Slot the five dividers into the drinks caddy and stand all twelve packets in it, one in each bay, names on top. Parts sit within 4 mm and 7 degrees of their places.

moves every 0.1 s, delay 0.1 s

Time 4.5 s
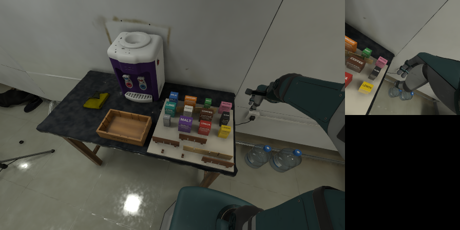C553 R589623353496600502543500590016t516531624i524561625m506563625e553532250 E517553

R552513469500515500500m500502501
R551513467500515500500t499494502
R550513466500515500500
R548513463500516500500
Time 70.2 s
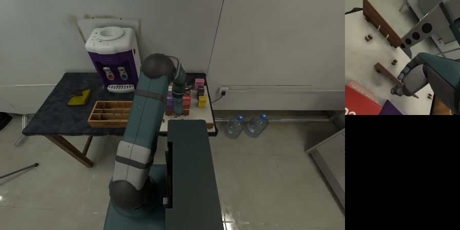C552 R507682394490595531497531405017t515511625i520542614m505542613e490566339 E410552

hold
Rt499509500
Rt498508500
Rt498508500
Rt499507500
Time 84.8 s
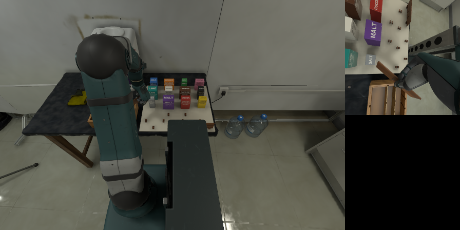C552 R451652394452583527566555449000t514529626i519542615m505543614e466544318 E410552

R453500503508474502500
R452500504508473502500
R453502504508474502500
R457510503508477502500
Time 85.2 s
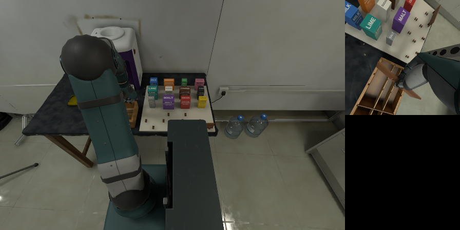C552 R428652394440579513578562489000t514529626i519542615m505543614e458544316 E410552

R464520502507481501500
R479529501504489501500
R492531501
R500521500
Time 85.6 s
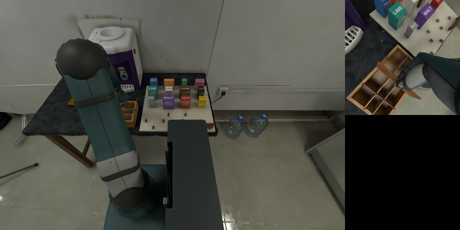C552 R418663395437577507578563507000t514529626i519542615m505543614e453549321 E410552

R501508500
hold
R500500500500500500500
R500501500
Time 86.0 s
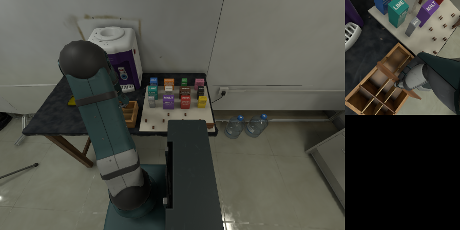C552 R418665395437577507578563507000t514529626i519542615m505543614e453549322 E410552

R501506500500499500500
R501510500
R501508500
hold
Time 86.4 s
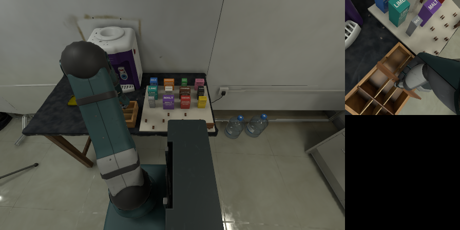C552 R418668395437577506578563507000t514529626i519542615m505543614e452550323 E410552

hold
R500500500
hold
R500502500501499500500
R500504500
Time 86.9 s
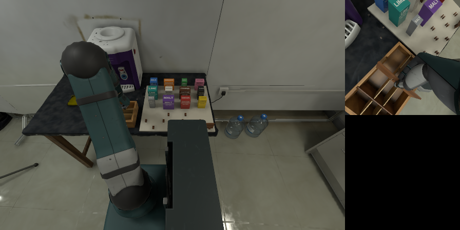C552 R418668395437577507578563507000t514529626i519542615m505543614e452551324 E410552

R500506500
R500507500
hold
hold
